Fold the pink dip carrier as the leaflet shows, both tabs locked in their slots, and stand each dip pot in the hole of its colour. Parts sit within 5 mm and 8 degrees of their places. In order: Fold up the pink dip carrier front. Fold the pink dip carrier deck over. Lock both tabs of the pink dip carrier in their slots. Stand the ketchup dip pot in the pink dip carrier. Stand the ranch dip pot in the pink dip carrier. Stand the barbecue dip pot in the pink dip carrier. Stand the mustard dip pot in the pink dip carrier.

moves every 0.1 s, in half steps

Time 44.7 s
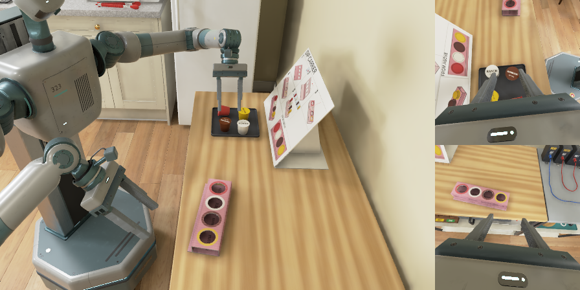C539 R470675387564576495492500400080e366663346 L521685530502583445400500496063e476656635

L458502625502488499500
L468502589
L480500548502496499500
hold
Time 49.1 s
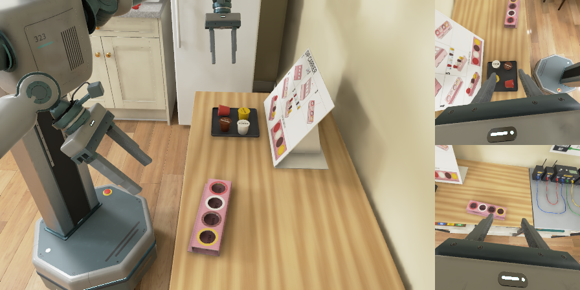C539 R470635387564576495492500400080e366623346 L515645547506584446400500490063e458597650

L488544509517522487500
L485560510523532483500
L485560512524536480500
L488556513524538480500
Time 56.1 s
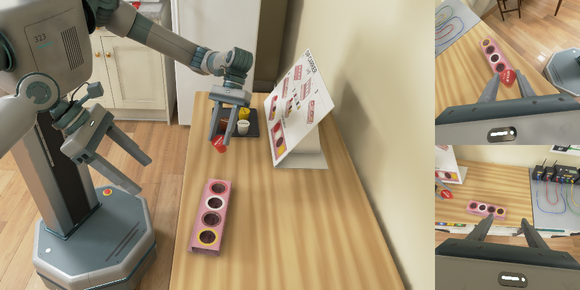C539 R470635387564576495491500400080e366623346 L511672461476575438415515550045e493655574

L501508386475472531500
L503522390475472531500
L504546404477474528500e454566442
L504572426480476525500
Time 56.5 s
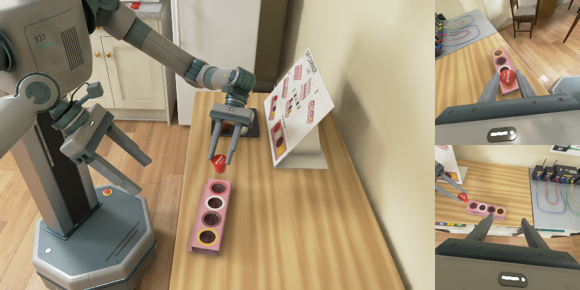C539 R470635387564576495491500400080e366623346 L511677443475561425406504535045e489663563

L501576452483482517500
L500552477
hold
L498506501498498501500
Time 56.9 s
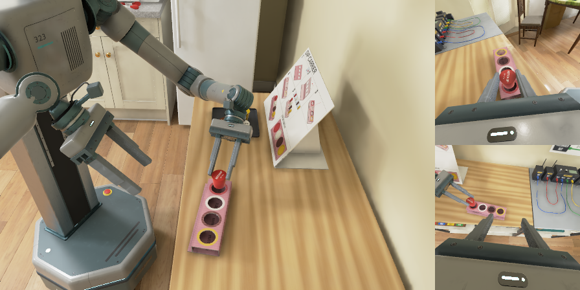C539 R470635387564576495492500400080e366623346 L512685438476555420404501529045e482671560

L499500503
hold
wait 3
L501496504
hold
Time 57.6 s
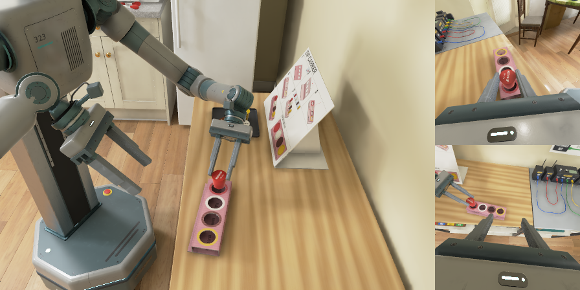C539 R470635387564576495492500400080e366623346 L512685438476555420404500529045e482671560

hold
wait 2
L495504498
L494512496
L493526494
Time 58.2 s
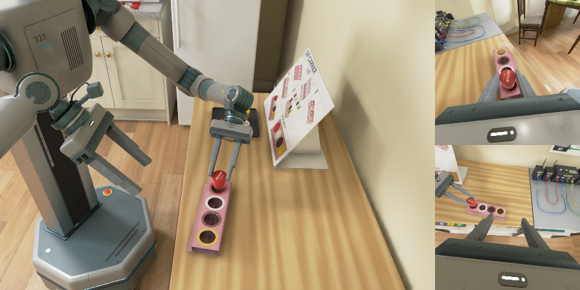C539 R470635387564576495492500400080e366623346 L512686438476555420404500529045e482672560

L497536497
L498542501
L499542503
L497534503
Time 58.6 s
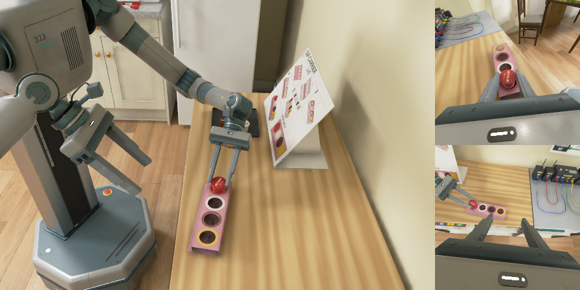C539 R470635387564576495492500400080e366623346 L511691437476555420404500529045e480674560

L497524503
L499512503
hold
hold
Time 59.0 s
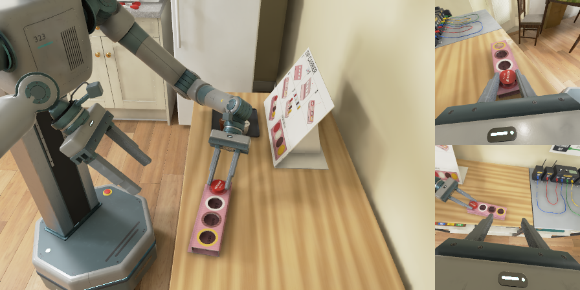C539 R470634387564576495492500400080e366623346 L511695437476554419404500529045e479675560

hold
L499506503502500499514
hold
hold
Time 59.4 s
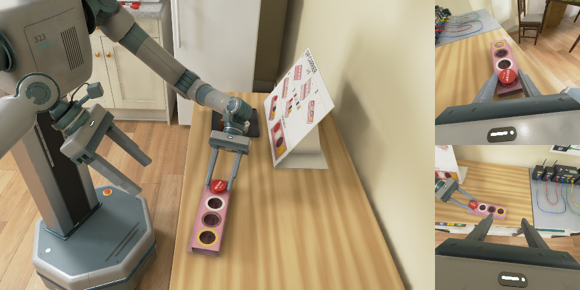C539 R470635387564576495492500400080e366623346 L511696437476554420404500529059e479675560

hold
L499492503
L502458506503496501500
L506418515504490500500
L514398536509480501500e528468528
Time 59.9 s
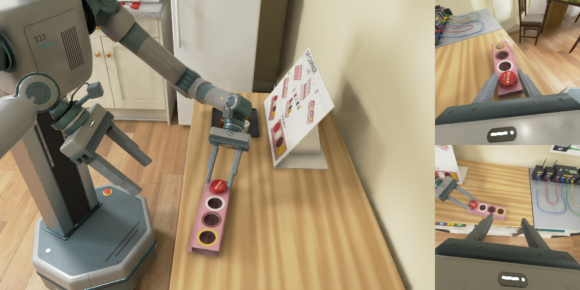C539 R470635387564576495492500400080e366623346 L512691438478555420404500527059e481673561

L520404563513474501500e524468546
L528432590516470502500e515474567
L534458611518468502503e509478584
L539482624516468502500
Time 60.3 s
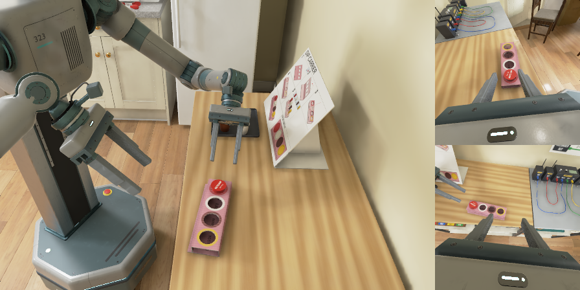C539 R470635387564576495492500400080e366623346 L515678448488561422401498513059e484668571

R499498503 L538494629516468502500
L539500631516468502500
L537500631517468500500
L538502633518466502500
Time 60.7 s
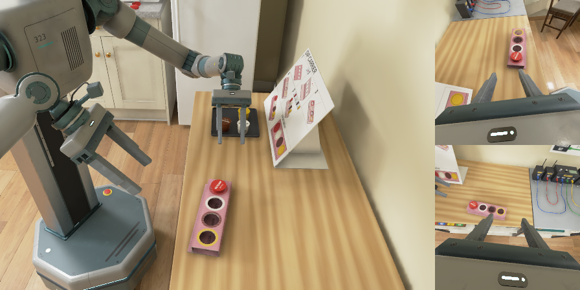C539 R470635387564576495492500400080e366623346 L522677472504569428400496491062e482665589

L538502633518466502500
L538502633518466502500e479470585
L537502631518468502500
L537506631518468502500
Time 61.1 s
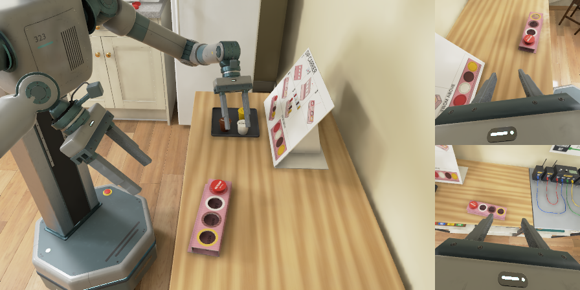C539 R470635387564576495492500400080e366623346 L529678494516576437404497472062e478660604

L535512632518468502500
L533528626515470501500
L531540615513474501500
L520536580509482501500
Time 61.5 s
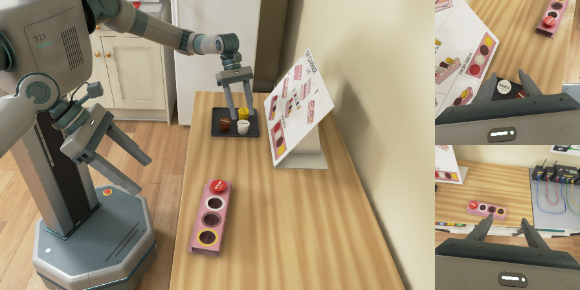C539 R470635387564576495492500400080e366623346 L534681513525581447410499457062e473654618

L510520543
hold
hold
hold
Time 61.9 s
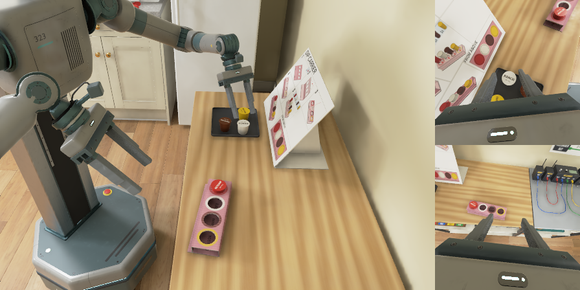C539 R470635387564576495492500400080e366623346 L536685520527582450413500452062e471653621

hold
hold
hold
L497498499
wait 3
L499524496
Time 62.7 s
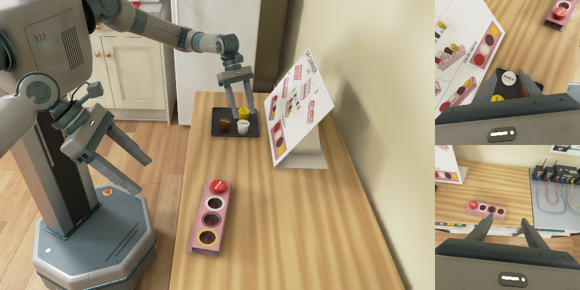C539 R470635387564576495492500400080e366623346 L536685520527582450413500452062e471653621

L499550496500500500497
L499560496
L497552499499500498497
L497532499
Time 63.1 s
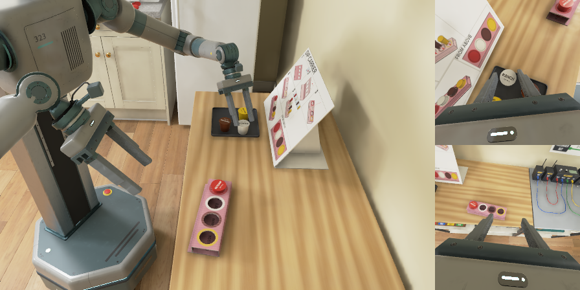C539 R470635387564576495492500400080e366623346 L536694520527582450412500452056e469656620

L498518501500500500497
hold
L498502501500500500497
hold
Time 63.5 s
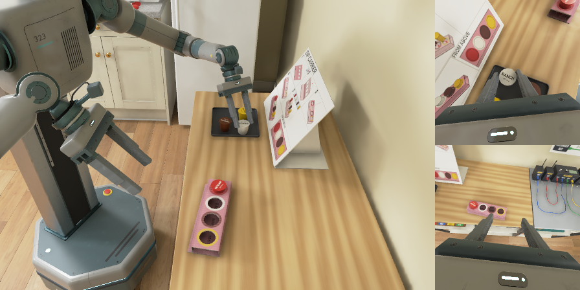C539 R470635387564576495492500400080e366623346 L536696519527582450412500452050e468657620

L498498501500500500497
hold
L498498501500500500497
L498498501
L498498501499500498497
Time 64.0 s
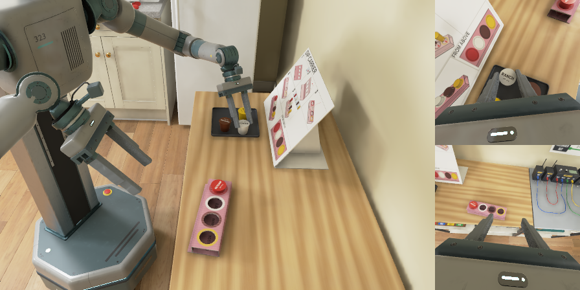C539 R470635387564576495492500400080e366623346 L536696519527582450412500452046e468657620

L498498501500500500497
L497472497502500499497
L496430491500500500497
L491398471
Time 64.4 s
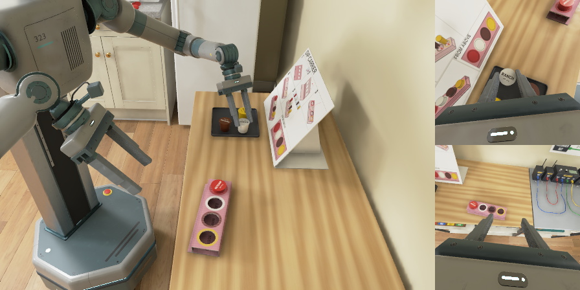C539 R470635387564576495492500400080e366623346 L536692519527582451412500452046e469656619

L484390446500500500497e553490448
L474412416
L467442391
L462468373
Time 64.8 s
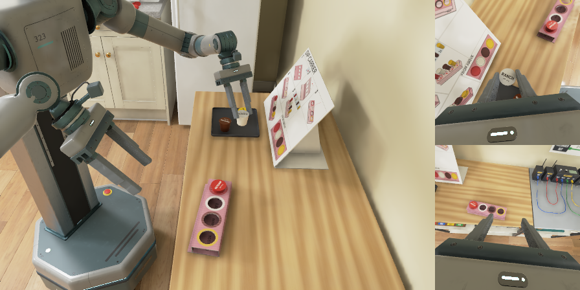C539 R470635387564576495491500400080e366623346 L533677507527583451412500452046e478656609

L462484367
L461492365
L459496364
L459498364
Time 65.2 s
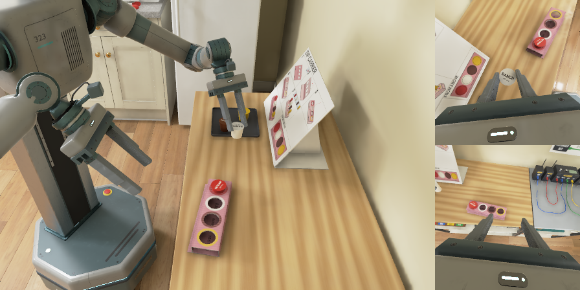C539 R470635387564576495491500400080e366623346 L528676488527583451413500452046e485661588

L461498363
L461498365
L461496365e507514362
L459498366
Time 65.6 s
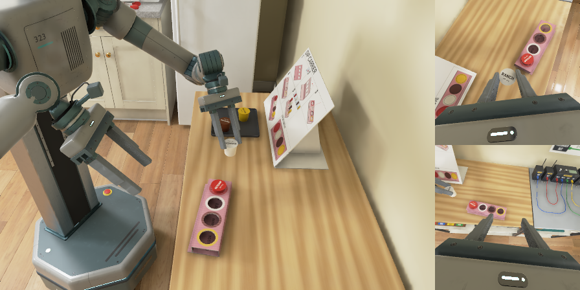C539 R470635387564576495491500400080e366623346 L521676462527583451413500451046e488664566

L459498364
L459502366
L460508368
L463526375
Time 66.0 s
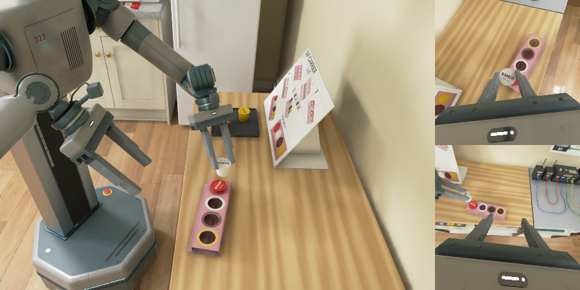C539 R470635387564576495491500400080e366623346 L515676439527583451413500452046e488664544

L466552389499500498500
L475558418
L484542453
hold
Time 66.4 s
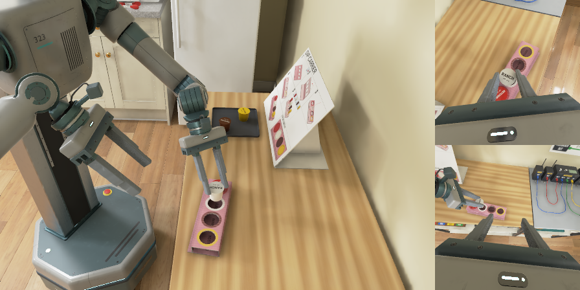C539 R470635387564576495491500400080e366623346 L510685422528583451413501452046e483666532

hold
hold
hold
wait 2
L501498504
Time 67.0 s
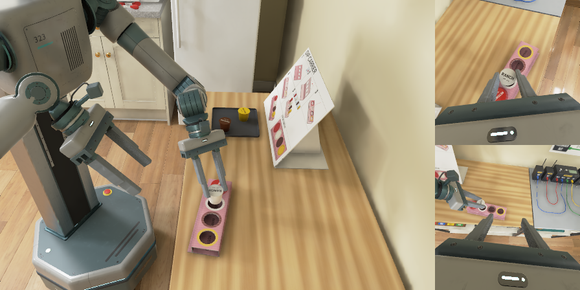C539 R470635387564576495492500400080e366623346 L510685422528582451413500452046e483666532

L502498506
hold
hold
hold
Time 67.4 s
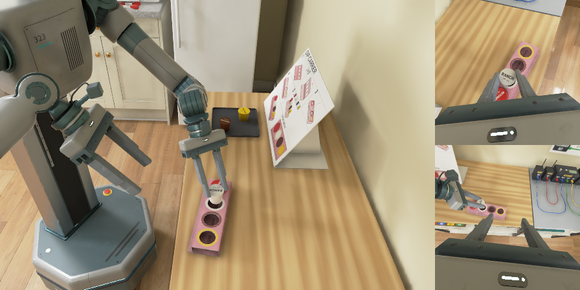C539 R470635387564576495492500400080e366623346 L511685422528582451413500452046e483666532

L496520501
L496540501e482522503
L496552501
L498548501
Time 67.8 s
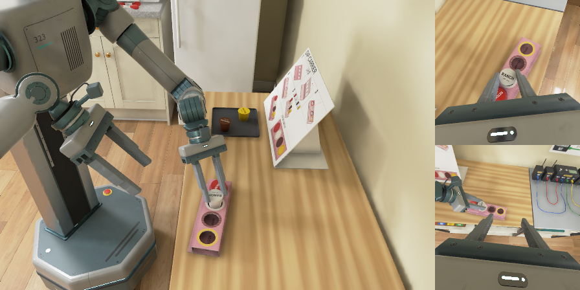C539 R470635387564576495492500400080e366623346 L510692422528582451413500452046e481669533

L499536503
L499526503
hold
L499506503
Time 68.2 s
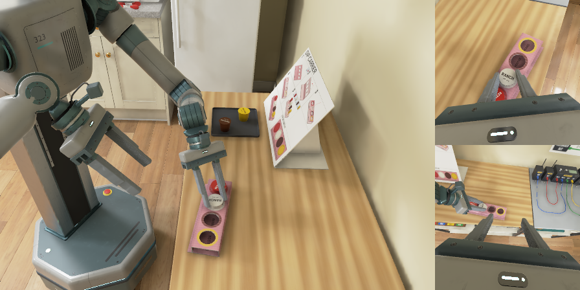C539 R470635387564576495492500400080e366623346 L510696422528582450413500452046e479671534

hold
hold
L499502503500500500514
hold
hold
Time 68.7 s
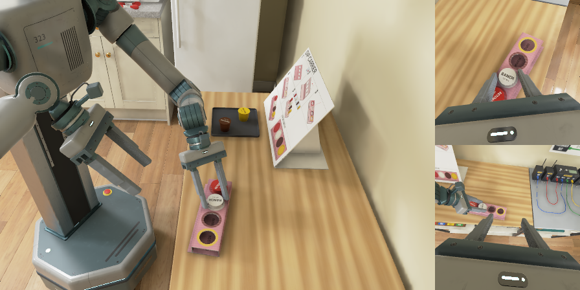C539 R470635387564576495492500400080e366623346 L510696422528582450413500452060e479671534

hold
L500490504
L500454511
L502412521
L504396550
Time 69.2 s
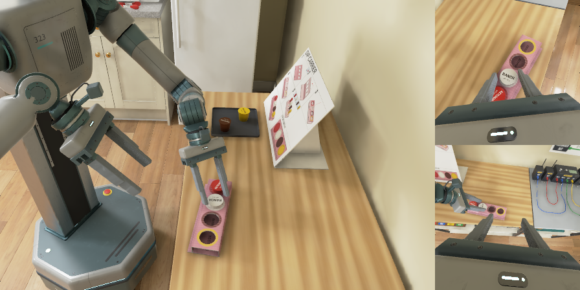C539 R470635387564576495492500400080e366623346 L510691423528582450413500452060e481669534

L505408581
L508438610
L511464629501500502503
L510484638e507508613
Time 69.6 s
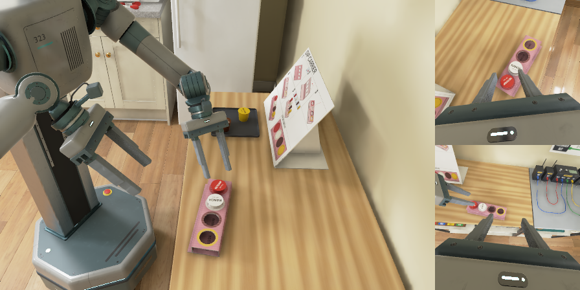C539 R470635387564576495492500400080e366623346 L512679438528582450413500451063e486666545

L511494641
L511498641
L511498641
L511500641
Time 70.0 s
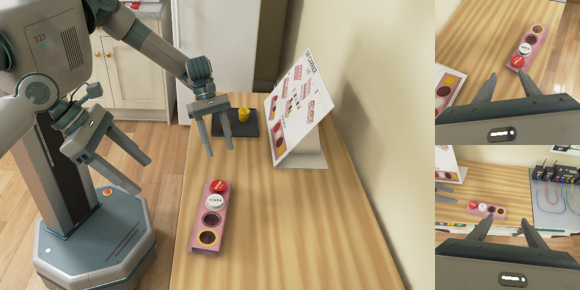C539 R470635387564576495492500400080e366623346 L513678461528582450413500451063e486667566

L509500642
L511500641
L511498641
L511498641
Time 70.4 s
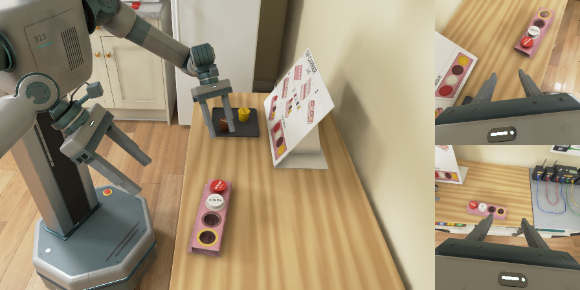C539 R470635387564576495492500400080e366623346 L515678485528582450413500451063e482664591

L510498639e455462639
L510502639
L510510638
L509530631
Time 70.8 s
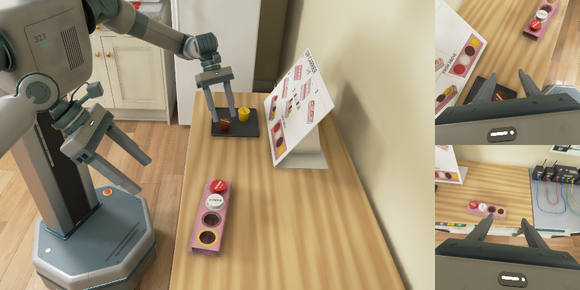C539 R470635387564576495492500400080e366623346 L517679508528582451413500452063e473657615

L509544619
L505538581
L504520544
hold
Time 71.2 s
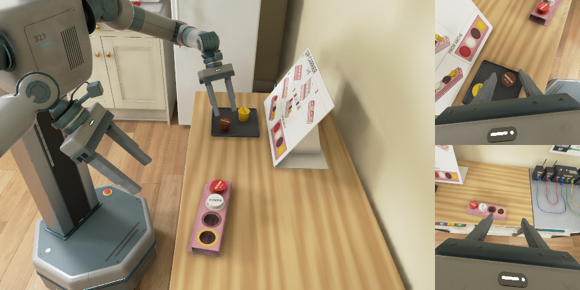C539 R470634387564576495492500400080e366623346 L518685524527582450412500452063e463649631

hold
L498500501
hold
L496514500
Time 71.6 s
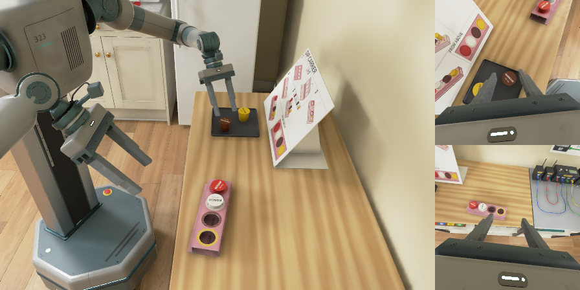C539 R470635387564576495492500400080e366623346 L519685524527583451413500452063e463649631

L497538497
L498556494503498501497
L499556496
L499542498500498500497
